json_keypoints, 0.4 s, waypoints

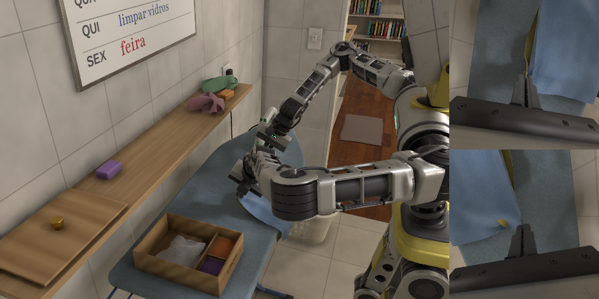R 498 -149 968, 42 21 -88, 91 -6 42, 2. L 505 62 968, 38 -33 -86, -90 6 -42, 2. Base. Camera 236 941 1653, 30 -81 -50, -94 -33 -2
{"right": {"points": [447.4, -174.8, 1073.7, 487.7, -148.4, 963.2, 507.5, -149.7, 972.3]}, "left": {"points": [459.0, 101.6, 1071.7, 494.7, 62.2, 963.6, 514.8, 60.9, 973.0]}, "base": [0.0, 0.0, 0.000]}

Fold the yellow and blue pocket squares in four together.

{"right": {"points": [447.5, -174.6, 1073.7, 487.4, -148.1, 963.1, 508.1, -149.5, 972.6]}, "left": {"points": [459.0, 101.6, 1071.8, 494.3, 62.3, 963.4, 515.4, 61.0, 973.3]}}
